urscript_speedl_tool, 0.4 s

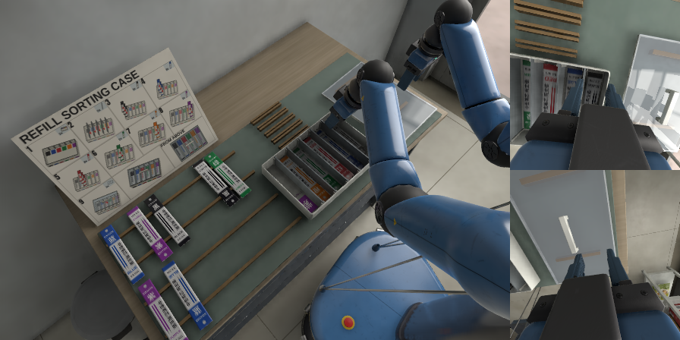R 419 721 689, -7 99 8, 76 0 65, 44. L 202 756 584, -19 95 23, 76 0 65, 44. Base. Camera 830, -4 87 48, 100 5 0

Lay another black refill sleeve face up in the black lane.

speedl(in_tool([0.000, 0.000, 0.000, 0.00, 0.00, 0.00]), a=5) # right
rq_move(136) # right
speedl(in_tool([0.002, -0.006, -0.004, 0.01, 0.00, -0.03]), a=5) # left
rq_move(136) # left
set_base([0.000, 0.000, 0.000])
